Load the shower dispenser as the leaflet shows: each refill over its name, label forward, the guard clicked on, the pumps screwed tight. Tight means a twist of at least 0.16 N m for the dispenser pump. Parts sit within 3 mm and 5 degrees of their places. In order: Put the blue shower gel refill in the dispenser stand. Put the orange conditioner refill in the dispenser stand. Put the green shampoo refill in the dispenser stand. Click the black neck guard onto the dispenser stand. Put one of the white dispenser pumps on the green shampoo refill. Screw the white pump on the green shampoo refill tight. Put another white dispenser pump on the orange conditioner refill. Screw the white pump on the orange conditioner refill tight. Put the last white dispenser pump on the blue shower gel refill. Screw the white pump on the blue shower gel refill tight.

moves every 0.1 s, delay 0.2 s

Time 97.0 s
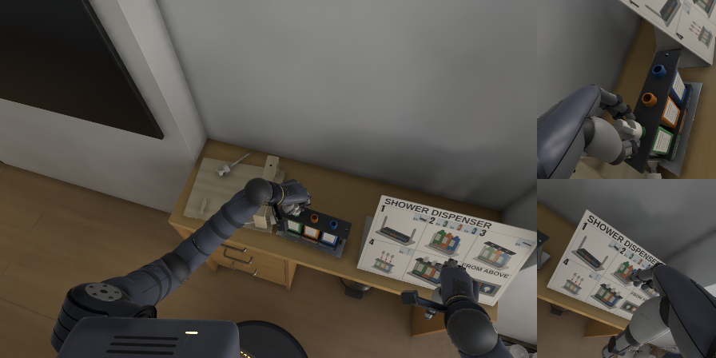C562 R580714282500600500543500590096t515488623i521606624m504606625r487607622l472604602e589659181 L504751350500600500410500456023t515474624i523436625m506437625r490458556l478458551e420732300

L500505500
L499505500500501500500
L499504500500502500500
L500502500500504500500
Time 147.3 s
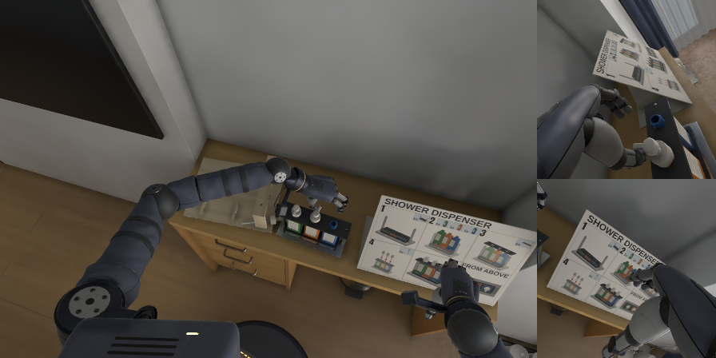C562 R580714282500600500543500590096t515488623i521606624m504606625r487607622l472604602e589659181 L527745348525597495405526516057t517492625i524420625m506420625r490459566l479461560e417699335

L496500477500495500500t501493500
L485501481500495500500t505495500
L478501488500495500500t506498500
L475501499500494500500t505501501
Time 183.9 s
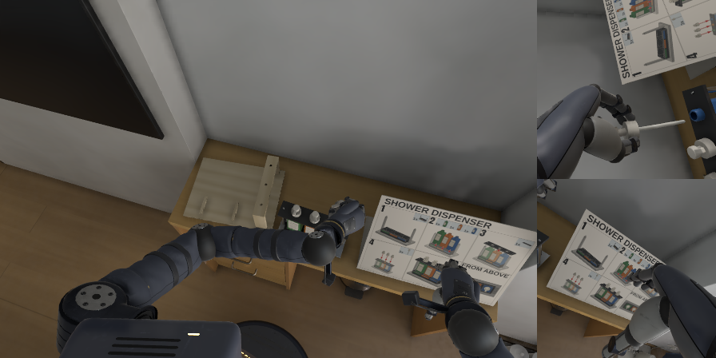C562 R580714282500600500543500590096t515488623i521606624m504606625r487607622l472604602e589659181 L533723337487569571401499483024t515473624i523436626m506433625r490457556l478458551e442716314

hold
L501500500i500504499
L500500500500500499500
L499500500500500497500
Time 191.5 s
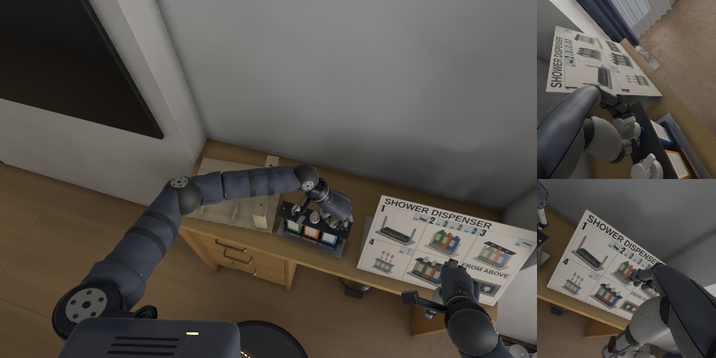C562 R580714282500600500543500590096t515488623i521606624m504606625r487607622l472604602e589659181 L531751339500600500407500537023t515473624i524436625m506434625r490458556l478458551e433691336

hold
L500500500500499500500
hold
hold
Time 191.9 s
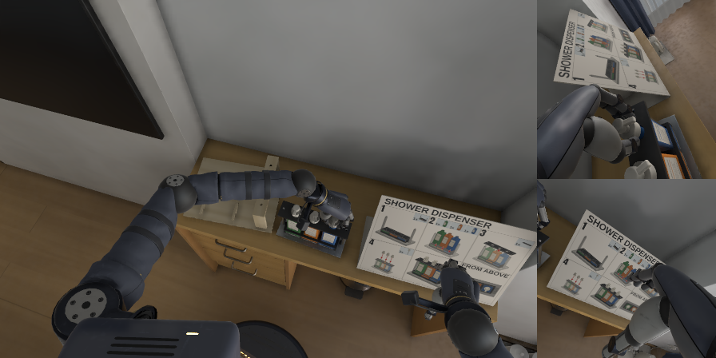C562 R580714282500600500543500590096t515488623i521606624m504606625r487607622l472604602e589659181 L532751338500600500402500521023t515473624i524436625m506434625r490458556l478458551e431690336

L499500500
L498501499
L499503499500501500500
L500505500
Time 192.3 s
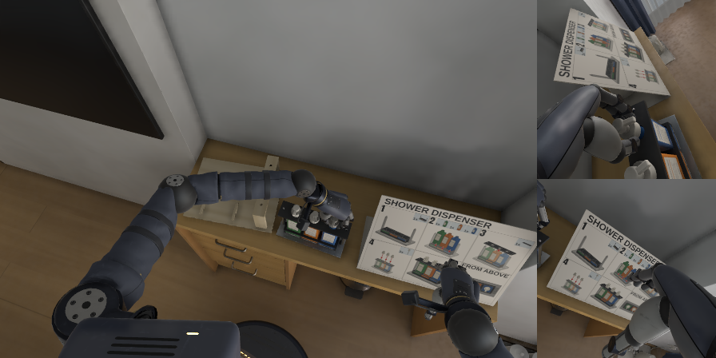C562 R580714282500600500543500590096t515488623i521606624m504606625r487607622l472604602e589659181 L531751339500600501402500520023t515473624i524436625m506434625r490458556l478458551e430690336

L500505500500501500500
L500504500500502500500
L499502500500504500500
L499502500500508500500
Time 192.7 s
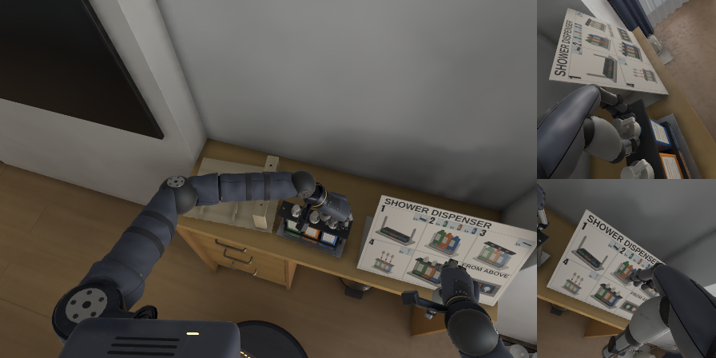C562 R580714282500600500543500590096t515488623i521606624m504606625r487607622l472604602e589659181 L531753338500600500402500521022t515472624i524436625m506434625r490458556l478458551e431691336

L499502501500519501500
L498502501500531501500
L499502501500541501500
L499502501500545501500
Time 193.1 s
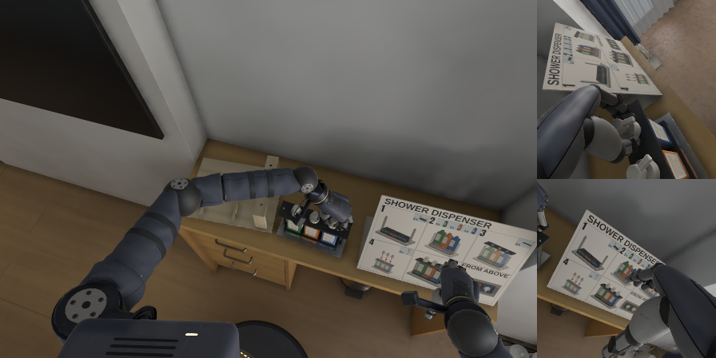C562 R580714282500600500543500590096t515488623i521606624m504606625r487607622l472604602e589659181 L531753338500600501409500541022t516472624i524436625m506434625r490458556l478458551e433692335

L499502500500540500500t500482494r500499500e550486484
L499502501500532500500
L499501501500518500500
L499501500500507501500
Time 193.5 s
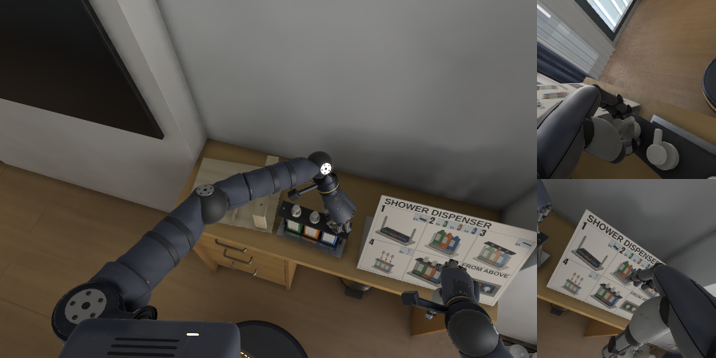C562 R580714282500600500543500590096t515488623i521606624m504606625r487607622l472604602e589659181 L531753338501600500446500584022t516473624i524436625m506434625r490458556l478458551e450689329

hold
hold
Lt500486497i498508498m501507498
L500501501500498500500t500495499i499503499m500502499
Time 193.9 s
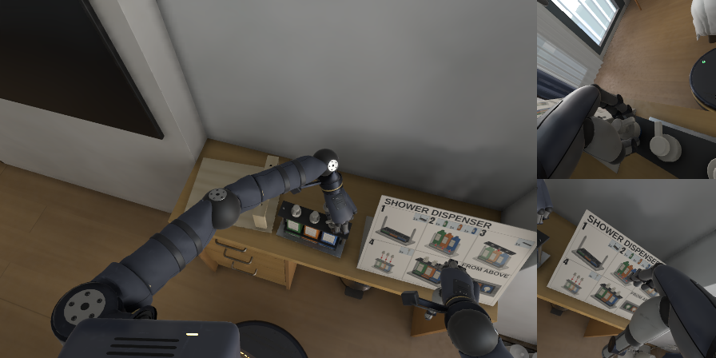C562 R580714282500600500543500590096t515488623i521606624m504606625r487607622l472604602e589659181 L531753338500600500456500590022t515473624i524436625m506434625r490457556l478458551e458687325

L500501501500493500500t500501500i500499500m500499500
L500501501500487500500t500502500i500498500m499498500
L500501500500485500500t500503500i500496500m500497500e475503513
L500500500500484499500t501504500i500496500m500496500
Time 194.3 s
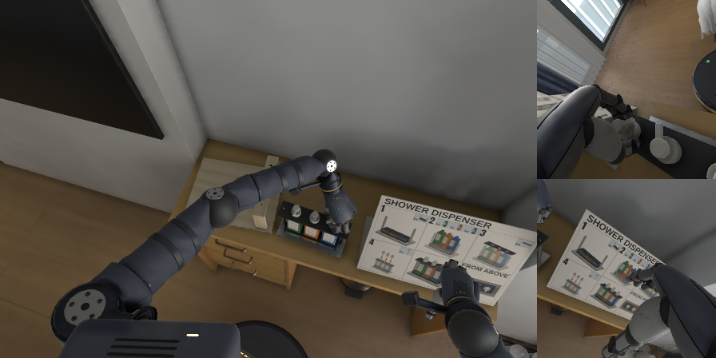C562 R580714282500600500543500590096t515488623i521606624m504606625r487607622l472604602e589659181 L531753338500600500452500588025t515474624i524436625m506433625r490457556l478458551e456687326

L500499500500484499500t500511500i500485500m500488500r500501502l500502503
L499498499499486499500i500487500m500490500r500502506l500501503
L500491499495491495500r500501504l501502506
L500483500491497490500l501501503
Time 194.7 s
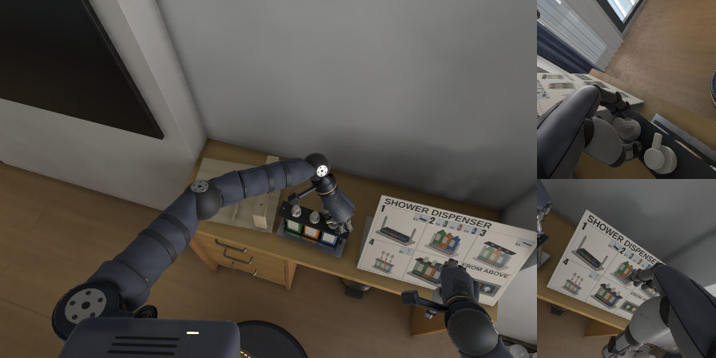C562 R580714282500600500543500590096t515488623i521606624m504606625r487607622l472604602e589659181 L531753339500600500431500573043t515482624i524424626m506424625r490458557l478459552e446689331

L500479500489500487500r500500502l501502503
L502480500489500487500l501501503
L510488504493497492500r500500502
L519496507497495497500r500500502
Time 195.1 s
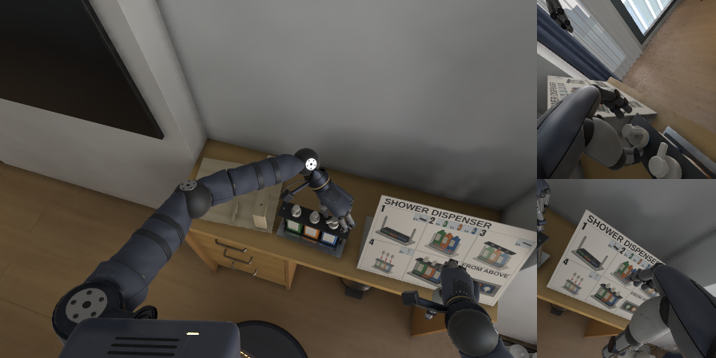C562 R580714282500600500543500590096t515488623i521606624m504606625r487607622l472604602e589659181 L532746338514598487429519568052t515487624i524419625m506420625r490459562l479461557e440691333

L524499501499494499500r500500502l500500501
L523500494500493500500r500500502
L516501486501493500500e501500501
L508501481501494500500m501499500r500501501
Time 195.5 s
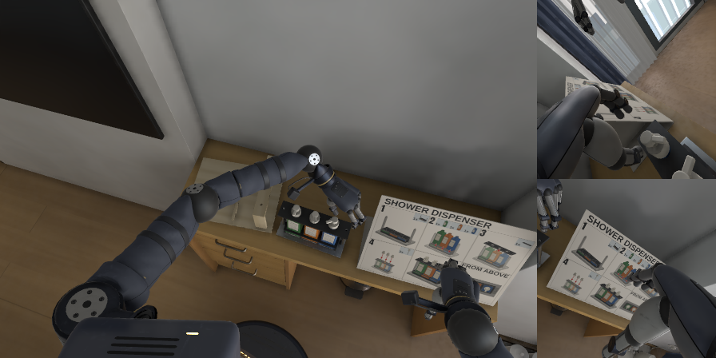C562 R580714282500600500543500590096t515488623i521606624m504606625r487607622l472604602e589659181 L539744339520597483426526562052t515487624i524419625m506420625r490459564l479461559e444692331

L497500480500493500500
L489500481500493500500
L482500488500494500500
L479500496500494499500
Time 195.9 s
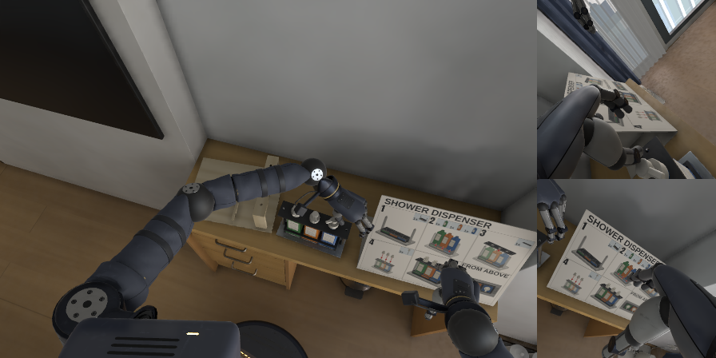C562 R580714282500600500543500590096t515488623i521606624m504606625r487607622l472604602e589659181 L542744331521597486419525553052t515486624i524419625m507419625r490460566l479461559e441693332

L479500506499493499500
L482500514499493500500
L490501521500494500500
L499501525500494500500
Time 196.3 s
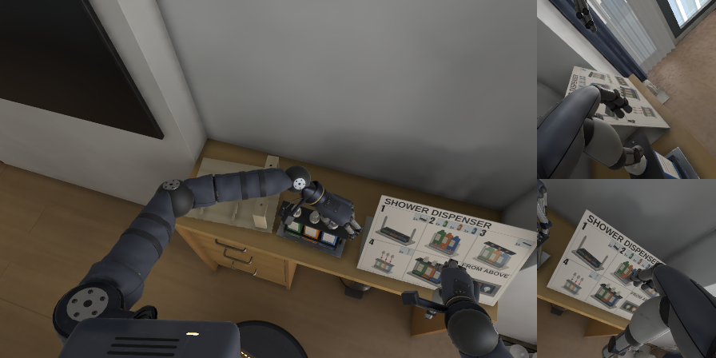C562 R580714282500600500543500590096t515488623i521606624m504606625r487607622l472604602e589659181 L534744331523597488415526545051t515486624i524419625m507419625r490460566l479461559e428694335

L509501523500494500500
L516500518500494500500t499502500e517495499
L521500509500494500500e519494499
L523500500501493500500t497501500
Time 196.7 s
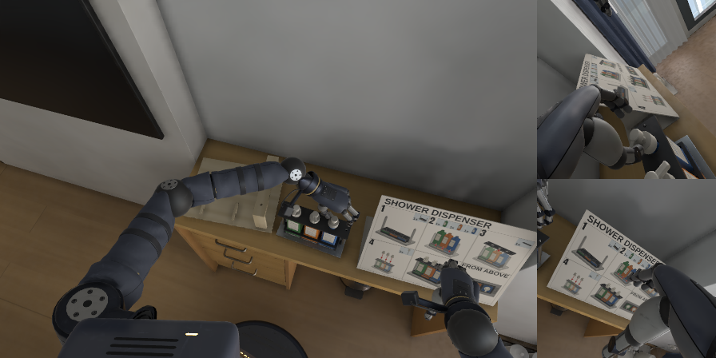C562 R580714282500600500543500590096t515488623i521606624m504606625r487607622l472604602e589659181 L535745340524597490411526537052t517486624i524419625m507419625r490460566l479461559e427694335

L520500490501493500500
L515500483500494500500
L506500479500494500500t499496501
L496500478500493500500t501495501
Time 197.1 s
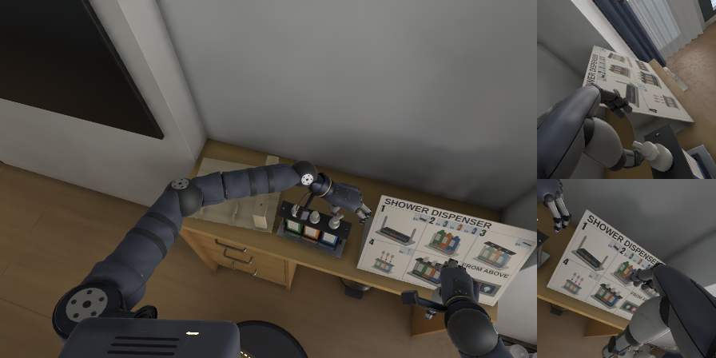C562 R580714282500600500543500590096t515488623i521606624m504606625r487607622l472604602e589659181 L543745339524597493407525528056t513491624i524419625m507419625r490460566l479461559e434692335

L486501481500493500500t506497501
L478502488500494500500t508500500
L475501499500494499500t507502500e475493507
L477501509499493499500t505504500
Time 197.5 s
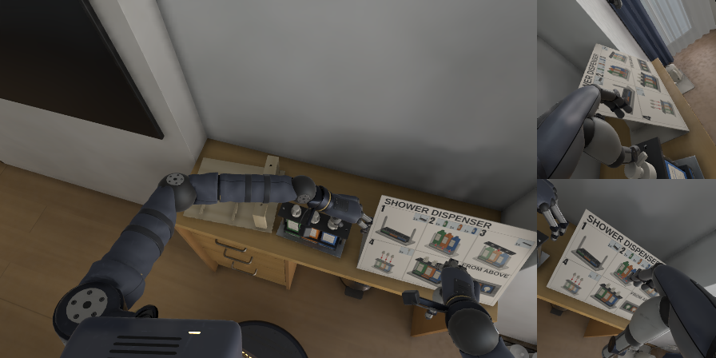C562 R580714282500600500543500590096t515488623i521606624m504606625r487607622l472604602e589659181 L541745332525597496405525520049t512483625i524419625m507419625r490460566l479461559e430690337

L484501519499493500500t502505500
L492501524500493501500t500505500
L502500524500494500500t498504500
L511500521500494500500
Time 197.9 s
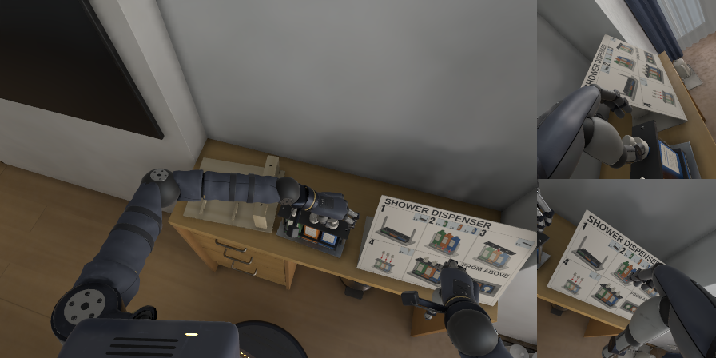C562 R580714282500600500543500590096t515488623i521606624m504606625r487607622l472604602e589659181 L533745337526597498404526510051t519485624i524419625m507419625r490460566l479461559e421688339

L518501514500494500500t496502500
L523500507500493500500t495501500
L522500497500493500500
L518500488501494500500t497497500
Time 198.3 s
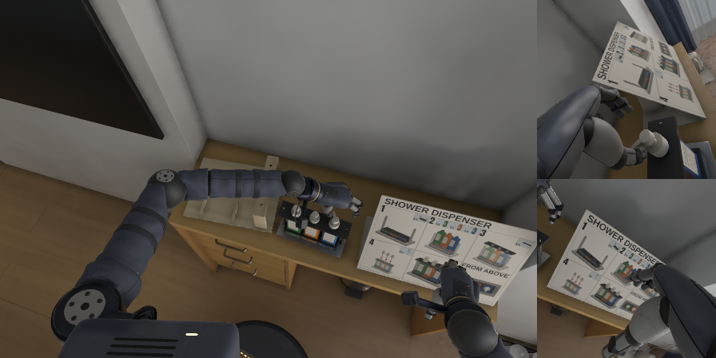C562 R580714282500600500543500590096t515488623i521606624m504606625r487607622l472604602e589659181 L539745344525597500403525501056t517490624i524419625m507419625r490460566l479461559e425688339

L510500480501494500500t498495500
L502500476500494499500t501494500
L492501477500493499500t506496500e488513497
L482502483500493500500t508501501e482514497
